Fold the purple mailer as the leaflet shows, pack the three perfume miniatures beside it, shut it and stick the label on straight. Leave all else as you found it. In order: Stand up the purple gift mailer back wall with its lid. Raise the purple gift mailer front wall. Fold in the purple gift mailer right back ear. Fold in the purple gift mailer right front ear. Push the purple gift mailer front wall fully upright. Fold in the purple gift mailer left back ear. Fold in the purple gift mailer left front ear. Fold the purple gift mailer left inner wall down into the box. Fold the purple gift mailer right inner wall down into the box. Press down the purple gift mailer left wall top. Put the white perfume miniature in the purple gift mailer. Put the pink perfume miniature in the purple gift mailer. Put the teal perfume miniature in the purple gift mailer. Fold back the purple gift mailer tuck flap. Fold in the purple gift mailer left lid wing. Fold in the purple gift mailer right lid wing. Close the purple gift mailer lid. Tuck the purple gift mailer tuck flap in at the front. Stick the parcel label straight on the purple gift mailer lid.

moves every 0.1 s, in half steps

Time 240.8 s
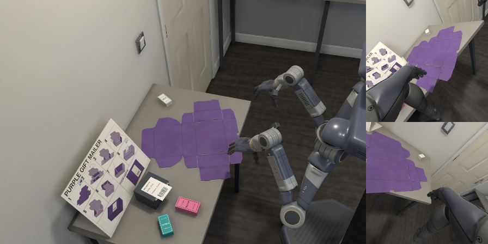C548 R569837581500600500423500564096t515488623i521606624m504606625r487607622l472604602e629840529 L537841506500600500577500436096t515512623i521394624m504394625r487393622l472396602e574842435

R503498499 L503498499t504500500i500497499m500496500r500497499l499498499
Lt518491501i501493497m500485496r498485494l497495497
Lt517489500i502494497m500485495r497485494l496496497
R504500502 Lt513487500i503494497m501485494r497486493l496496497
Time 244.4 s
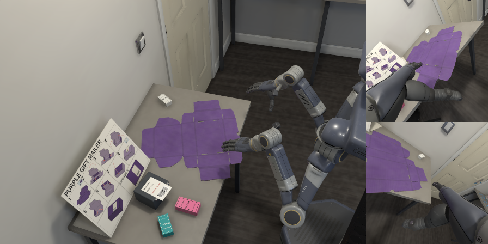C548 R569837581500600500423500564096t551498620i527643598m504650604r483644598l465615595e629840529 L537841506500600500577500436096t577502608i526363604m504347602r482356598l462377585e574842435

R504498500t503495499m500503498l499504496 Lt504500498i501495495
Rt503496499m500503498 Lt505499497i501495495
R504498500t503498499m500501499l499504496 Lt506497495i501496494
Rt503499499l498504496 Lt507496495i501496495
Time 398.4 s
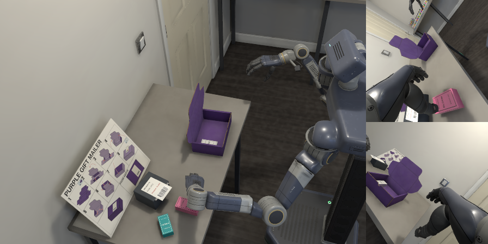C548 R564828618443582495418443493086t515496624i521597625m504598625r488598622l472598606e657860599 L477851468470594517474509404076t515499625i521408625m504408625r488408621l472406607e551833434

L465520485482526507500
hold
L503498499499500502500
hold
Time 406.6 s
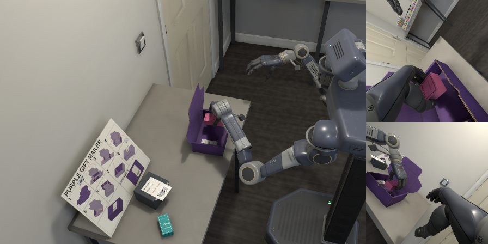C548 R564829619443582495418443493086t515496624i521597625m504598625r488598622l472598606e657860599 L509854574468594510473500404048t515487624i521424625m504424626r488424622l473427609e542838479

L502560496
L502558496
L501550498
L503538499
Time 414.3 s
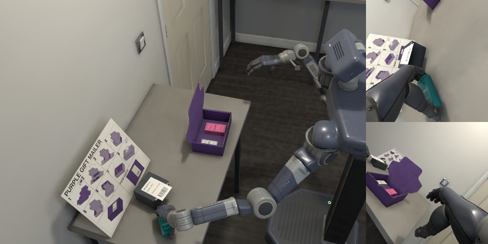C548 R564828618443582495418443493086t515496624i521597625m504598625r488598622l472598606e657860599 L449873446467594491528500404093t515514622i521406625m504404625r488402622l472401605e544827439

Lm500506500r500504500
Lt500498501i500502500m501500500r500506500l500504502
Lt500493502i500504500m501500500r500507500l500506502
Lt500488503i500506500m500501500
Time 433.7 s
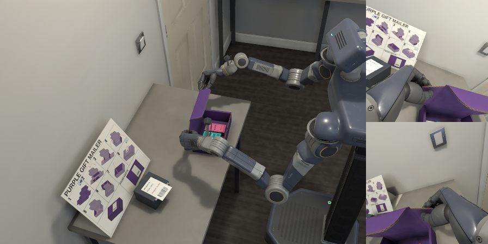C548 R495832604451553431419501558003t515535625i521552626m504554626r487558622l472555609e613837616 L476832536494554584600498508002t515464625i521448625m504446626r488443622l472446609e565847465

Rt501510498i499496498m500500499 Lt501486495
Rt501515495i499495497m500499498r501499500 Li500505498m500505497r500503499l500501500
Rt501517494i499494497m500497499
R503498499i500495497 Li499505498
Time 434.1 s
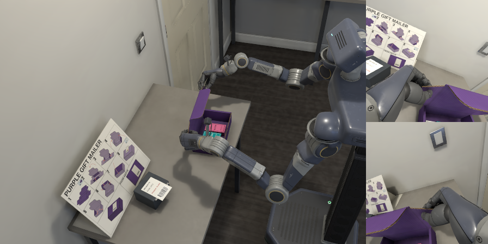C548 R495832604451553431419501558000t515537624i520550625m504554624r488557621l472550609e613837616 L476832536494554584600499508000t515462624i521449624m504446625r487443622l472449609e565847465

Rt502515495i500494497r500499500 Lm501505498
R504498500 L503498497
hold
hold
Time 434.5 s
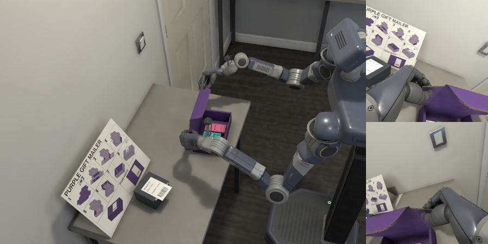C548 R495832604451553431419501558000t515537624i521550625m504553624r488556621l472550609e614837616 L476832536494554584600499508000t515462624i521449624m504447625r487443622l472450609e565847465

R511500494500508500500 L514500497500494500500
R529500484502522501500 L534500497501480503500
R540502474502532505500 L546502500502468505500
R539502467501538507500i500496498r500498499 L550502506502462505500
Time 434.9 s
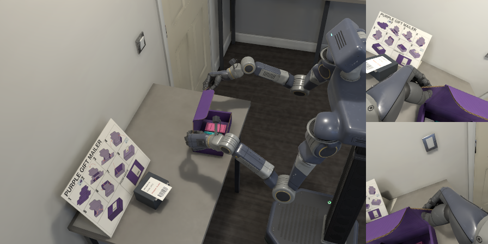C548 R501832602439553441430499572000t515537624i521549625m504553625r488557622l472550609e619843610 L482832535478553582597501525000t514462624i520449624m504446625r487442622l472450609e573851467

R530502461501540507500 L546504514502460505500
R520504459499538506500 L539504521504460506500
R515506456499538506500 L536506527505462504500t503490496i500507497m500506497r501503499
R514508454499538506500 L536508529505462504500
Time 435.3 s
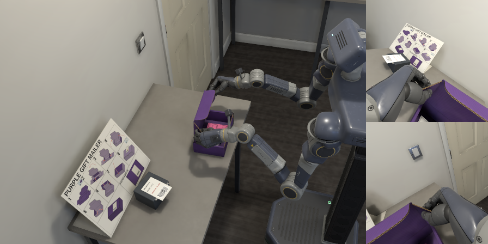C548 R505833597421550463456496589000t516539624i522552626m504553624r488555621l472550609e623851595 L489833538452550572585504553000t515460623i521446625m504447625r488446621l472450609e584855472

R516514453499536513500t501512496i499493497m500498499 L538514528507464510500t502491497i499510496m500505498
R521522452502534520500 L542522525510468517500t501490497i499508497m500503499
R528534456506524527500 L547534516511476525500
R536548463509508534500 L550546506512490533500
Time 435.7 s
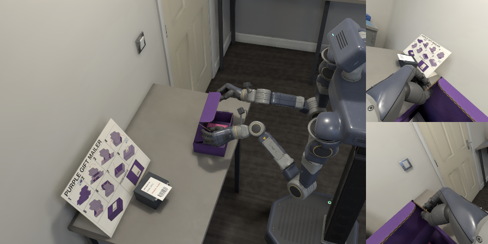C548 R511836592408535484479488597000t517539624i521553626m504552624r488555621l472550609e631856581 L496836539430535562569511572000t517461624i521445625m504447625r488446621l472450609e592856473

R535552470510498533500 L543552501510500533500
R524550475507496525500 L531548503507504525500
R511544479505494519500t498512496i499491496 L519542506505506519500
R508542482506496516500 L517542505505504518500t498491497
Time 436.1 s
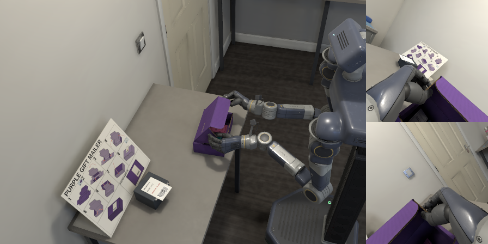C548 R517843589402516486482479596000t517538624i522554627m504552624r488555621l472550609e646856568 L503844538425517564566521572000t517461624i521444626m504447625r488446621l472450609e607857468

R505540483506494511500 L515536506503504512500
R500526485502494505500 L507522510
R497514488t498513495i499490496m500501500 L502510510499504502500
hold
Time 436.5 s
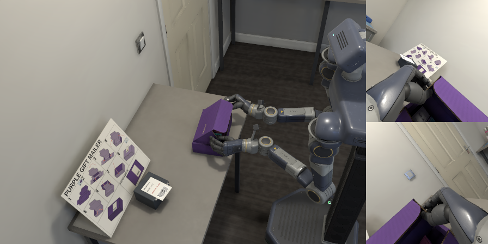C548 R518846589402512486483477596000t516538624i522555627m504552624r488555621l472550609e649856565 L504846538424512564565523573000t516461624i521444626m504447625r488446621l472450609e609856467

hold
Rt498512496i499489496m500499500 L502504510499504497500i499511496
hold
hold
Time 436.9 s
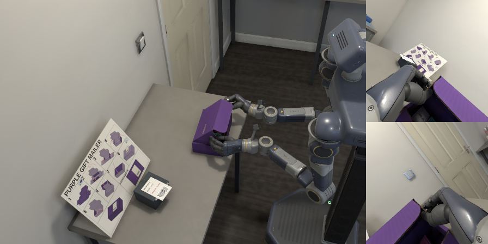C548 R518846589402512486483477596000t516538624i522555627m504552624r488555621l472550609e649856565 L504846538424512564565523573000t516461624i520444626m504447625r488446621l472450609e610856467

R500506489t499507498i499495499 L505504504t499487495i500516494m501505498
R505504489500496496500t500501500i499500500m500501500 L509502500497504497500t501476489i499522490m501508496r500501499
R505504489t500499500i500501501m500502500r500502500l500502500 L509500500t502470485i498525488m501509495r500502499
R504504491t500497500i500502501m500503500r500503500l500503500
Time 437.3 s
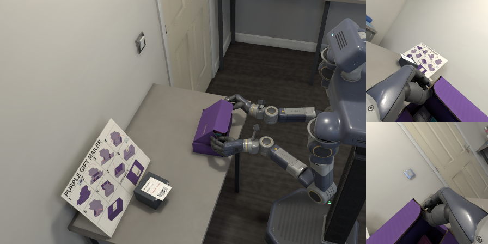C548 R519846588402513485482478596004t516537625i522558628m504554624r488556621l472551609e650856564 L504847537424513564565523572000t517461624i522445626m504448625r488448620l472450609e611856467

Rt500496500i500504501m500504500r500505500l500504500
R502500496t500493500i499507499m500507500r500507500l500510500
Rt499486500i500516497m500513501r500513501l500519500
Rt499479500i500523495m500518501r500517501l500525500
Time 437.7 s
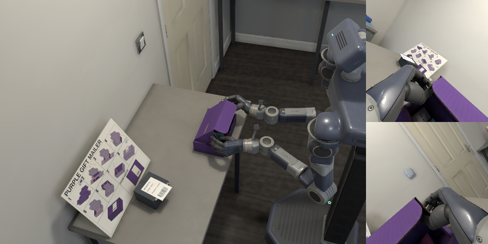C548 R519847587402514484481477596026t516526625i522569626m504564625r488567621l472566609e650855564 L505846537425513564565523572000t517460624i522446625m505449624r488448620l472450609e611856467

R503500499t499477500i499525496m500520501r500520501l499521501
R507500499t500486499i499513499m500516500r500513500l500516500 L502502501500502500500t500471485i497524488m500506498
R523502497i500503501m500511500r500509500
R540502493t500499500i500498502l501504499
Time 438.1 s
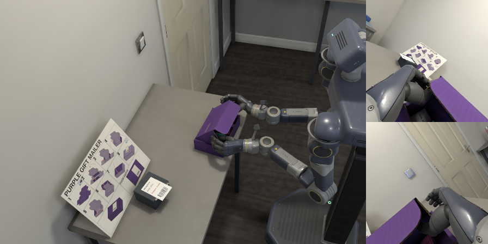C548 R522847587402514484481477596061t515509624i521587625m504584625r488584622l472587610e652855562 L505846538425513565566523572000t516460623i521446626m504449625r488448620l472450609e611856467

R553498495e549486478
R567480512e559480475
R570458524e556474468
R554436526497506503500e531478459 L501500498
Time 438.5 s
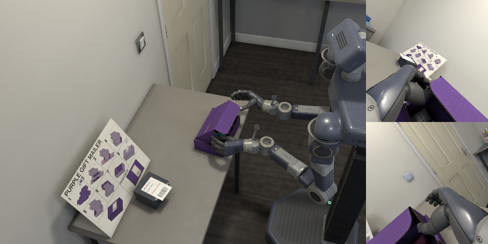C548 R534843589402514484481477596062t515508625i521586626m504585625r488585622l472587609e664850555 L505847538425513565566523572000t516460623i521446626m504449625r488448620l472450609e611856467

R523424512495514502500e498492469
R482432486498518495500
R450446461499518487500
R440464452504512476500
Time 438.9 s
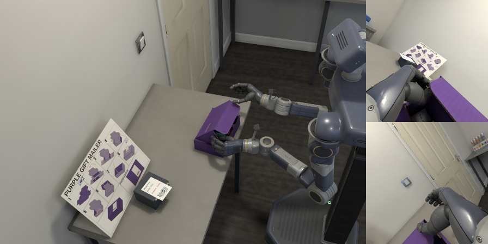C548 R530827586402519497493480598062t515509625i521586626m504585625r488585622l472587609e657853558 L505846538425513565566523571000t516460624i521446626m504449625r488448620l472450609e611856467

R445476456511504465500
R449482458516498459500 Li498524487
R448482460520492454500
R447480462523486451500
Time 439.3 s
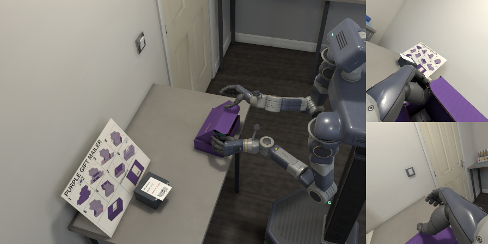C548 R520825578410544498485473595062t515509625i521586626m504585625r488585622l472587609e627855583 L505846538425513565566523572000t516460623i521446625m504449625r488448620l472450609e611856467

R450476465524480449500
R453476467522476451500
R459478473519470452500
R464482478516466454500
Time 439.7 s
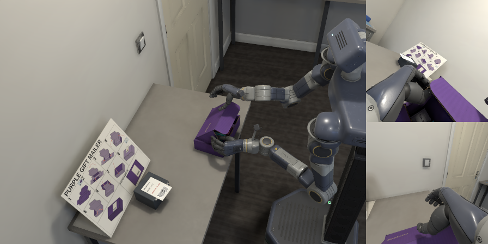C548 R510821571437577494453468582062t515509625i521585626m504585625r488585622l472587609e600844592 L505846538425513565566523571000t516460623i520447625m504449625r488448620l472450609e611856467

R470484483510462456500
R476488485508460458500
R484492493504458460500
R492496499500456461500e466454527 Lt500471485i499525486m500505497
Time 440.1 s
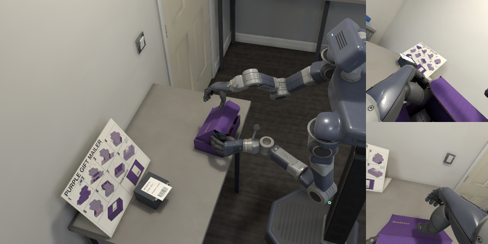C548 R506820568468593483423484562062t515509625i521585626m504585625r488585622l472587609e587832596 L505846538425513565566523571000t516460623i520447625m504449625r488448620l472450609e611856467

R502500510495454461500
R511504520493454462500
R525512533488458462500
R536514538487462464500 L503502499
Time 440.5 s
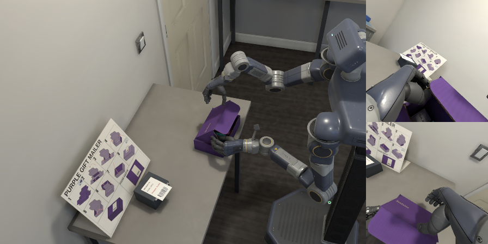C548 R510822573503596472407513534062t515509625i521585626m504585625r488585622l472587609e584825602 L505846538425513565566523571000t516460623i520447625m504449625r488448620l472450609e611856466

R527510527490476478500
R511502509
hold
hold
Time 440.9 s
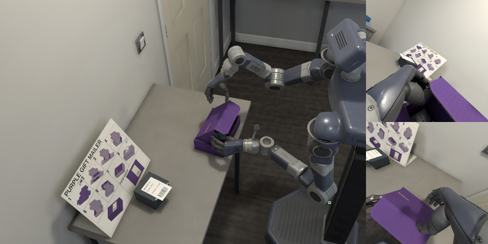C548 R513823575511595470406520526062t515509625i521585626m504585625r488585622l472587609e584824604 L505846538425513565566523572000t516460623i520447625m504449625r488448620l472450609e611856466

hold
Lt499472486
R501500498
R501502498
R501502498501500498500
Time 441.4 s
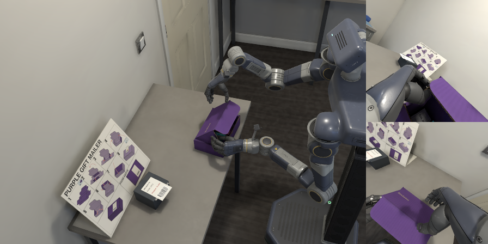C548 R513823575511595470406520527062t515509625i521585626m504585625r488585622l472587609e584824604 L505846538425513565566523572000t515460623i520447625m504449625r488448620l472450609e611856466

hold
hold
R520514489501512503500 Li499526485m501504498
R537528479501522503500
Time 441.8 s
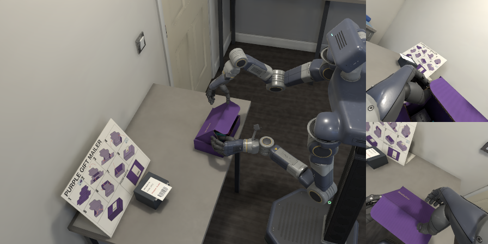C548 R514825574510595470407520530062t515509625i521585626m504585625r488585622l472587609e585825603 L505846538425513565566523572000t515460623i520447625m504449625r488448620l472450609e611856466

R542536475501526503500
R536536477501522503500
R524536480500512500500
R511534485500504500500
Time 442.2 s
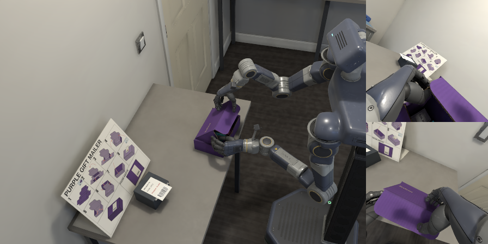C548 R521834569504595469412518544062t515509625i521585626m504585625r488585622l472587609e592834600 L505846537425513565566523572000t515460623i520447625m505449625r488448620l472450609e611856466

R501520492
R502506496
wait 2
Rm500499500 Lt499485494i499514494m500502499
Lt501500500i500501500m500501500
R503502499 Lt500501500i500498500m500498500r500498500l500498500
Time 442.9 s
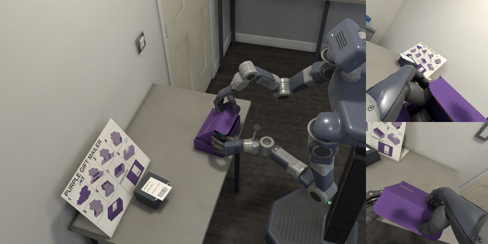C548 R521835569503595469412517544062t515509625i521585626m504586625r488586622l472587609e593836599 L505847537425513565566523572000t515462624i520446625m505449625r488448620l472450609e612856466

Lt500502500i501497500m500497500r500497500l500497500
Rm500498501 Lt499503500i500497500m500496500r500495500l500495500
Lt499508500i500492500m500490500r500491501l499490500
Lt500516500i500485500m500488500r500487501l500479500
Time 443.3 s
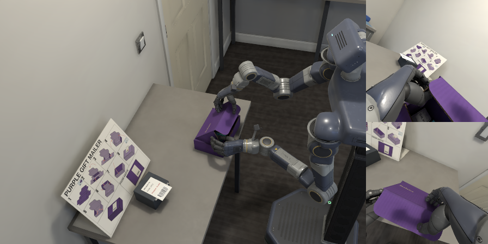C548 R521835569504595469412517544062t515509625i521585626m504586625r488586622l472587609e593836599 L505847538425514565566523571006t515464624i520443625m505445625r488444620l472446609e612856466

Lt500515500i501484500m500484500r500484501l500481500
Lm499487500
Lr499493501l501494500
Rm501499500 Li500499500
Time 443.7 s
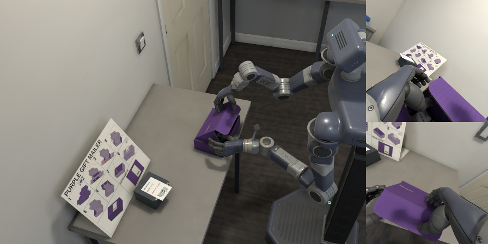C548 R521835569503595469412517544062t515509625i521585626m504585626r488586622l472587609e593836599 L505847538425514565566523571039t515480624i521426625m504427625r488427621l472425609e612856466

hold
Lr500499500
hold
Rm500499500
hold
Rm499499500
hold
L503498497
hold
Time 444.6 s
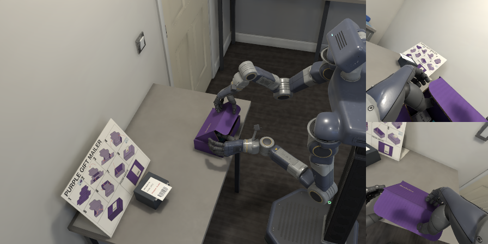C548 R521835569504595469412518544062t515509625i521585626m504586625r488586622l472587609e593836599 L505847537425514565566523571040t515481624i521426625m504426625r487425622l473423610e612856466

hold
L503500499
L514500493
L532500481
Rm500499500 L545496467e562486488
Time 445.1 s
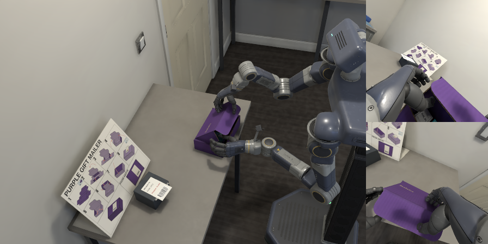C548 R521835569504595469412518544062t515509625i521585626m504585625r488586622l472587609e593836599 L508847536425514565566523571040t515481624i521426625m504426625r487425622l473423610e616855465

L547488453
L539474436
L526460422500500500500
L511458430497496492500
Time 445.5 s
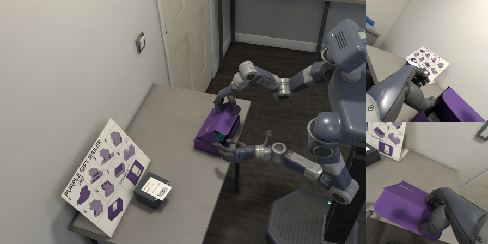C548 R521835569504595469412518544062t515509625i521585626m504586625r488586622l472587609e593836599 L516843525425514565566523571040t515481624i521426625m504426625r487425622l473423610e633850462

L495462461493492482500
Rm500498500 L486466487490490474500
L477478503485496469500
L469496517478508464500
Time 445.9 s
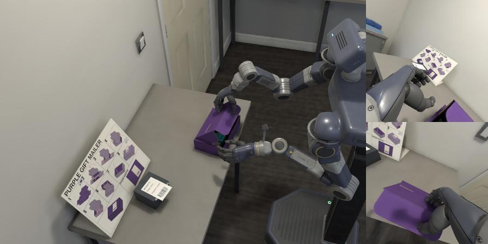C548 R521835569504595469412518544062t515509625i521585626m504586625r488586622l472587609e593836599 L514836517425529560565517574040t515481624i521426625m504426625r487425622l473423610e630851466

Rm499498500 L463504525473518462500
L463502530470528465500
L468496528466536472500
L472492518464540478500
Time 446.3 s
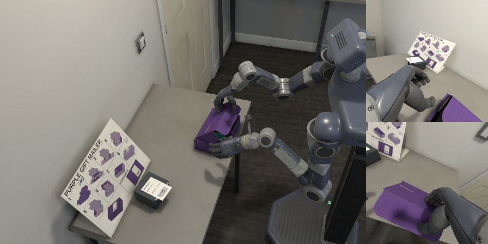C548 R521835569504595469412518544061t515509625i521585626m504585625r488586622l472587609e593836599 L506837523449561561582512557040t515481624i521426625m504426625r487425622l473423610e605857469

L476490509463540484500
L478486501462540488500
L479484493461540489500e400480494
Rm500499500 L482482486462540492500e405474487
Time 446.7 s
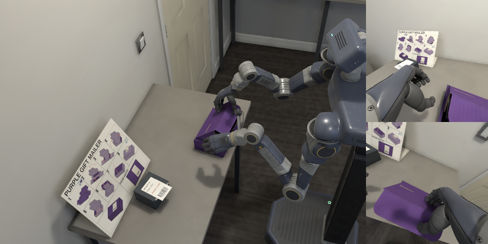C548 R521835569504595469412518544062t515509625i521585626m504585625r488586622l472587609e593836599 L502835524471579554594514530040t515481624i521426625m504426625r487425622l473423610e583855470

L484480478464542493500
L485476474463542495500
L488472473463542495500
L491470476466544494500
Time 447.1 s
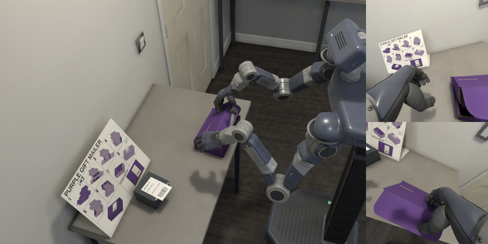C548 R521835569504595469412518544062t515509625i521585626m504585625r488586622l472587609e593836599 L498831517492594532599511491040t515481624i521426625m504426625r487425622l473423610e565847466

L493470486470546493500
Rm501499500 L499474502475548493500
L504480511481542494500
L505488509491522496500
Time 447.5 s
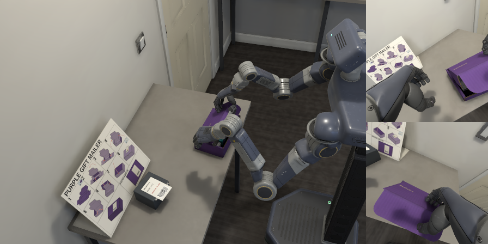C548 R521835569504595469412518544062t515509625i521585626m504585625r488586622l472587609e593836599 L498826516505599514590501457040t515481624i521426625m504426625r487425622l473423610e551837464

Rm500499500
L503498499500500500500
hold
R503502499502500505500t500506500i500494500m500499500r500495500l500495500
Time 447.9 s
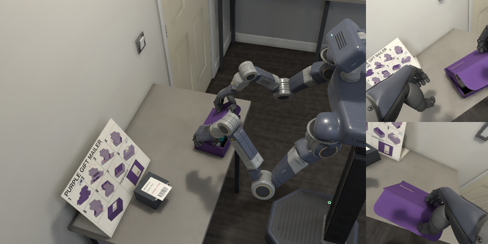C548 R521835568503595469412517544061t515509625i521585626m504585625r488586622l472587609e593836599 L498825516506599512589500455040t515481624i521426625m504426625r487425622l473423610e550836464

R504508500510500517500t500502500i500499500 L502500501
R506512501514502528500t500506500i500498500m500498500r500499500
R506514501516502533500t500506500i500498500m500497500r500499500l500498500e555536498
R506516501518500534500t500506500r500499500l500498500e562538492
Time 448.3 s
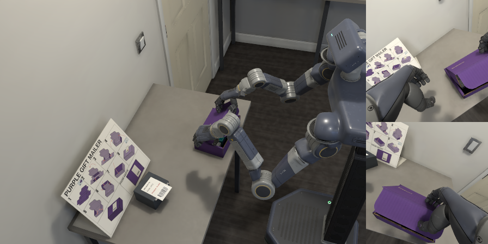C548 R521838569483596480411494545052t516515625i521581626m504583625r488583622l472582609e601842598 L498825516506599512589500455040t515481624i521426625m504426625r487425622l473423610e551836464

R507518499518500534500t500506500i500496500m500496500l500496500
R510520498516500533500t499505499i500496500m500496500l500496500
R511522496518500534500t499505499i500496500m500496500l500496500
R512528497518500534500t499505499i500496499m500496499r500499500l500496500
